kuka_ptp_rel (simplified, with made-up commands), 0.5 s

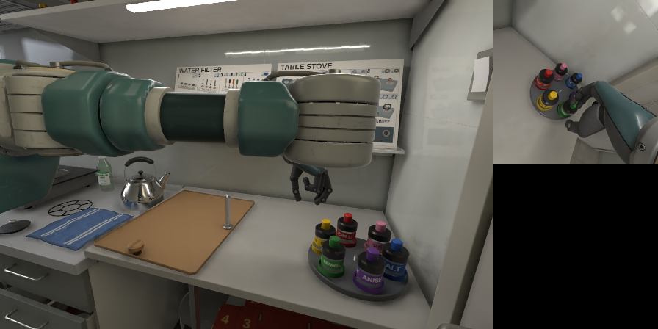R joints 86 84 -92 112 54 -101 113, 427 -478 1055, -1 0 -100, 6 -100 0, 32, tips 15 23 125, 24 70 126, 6 70 126, -10 40 66, -21 40 59. Torso joints 783. Base. Camera -174 -502 1303, 92 29 -27, 31 -95 0

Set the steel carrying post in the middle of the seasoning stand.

PTP_REL {A1 1.35, A2 -8.00, A3 -3.65, A4 6.54, A5 -2.62, A6 4.21, A7 -3.00}
SET_little({little_x 0.4, little_y -0.1, little_z 1.4})
SET_torso({t1 2.4})
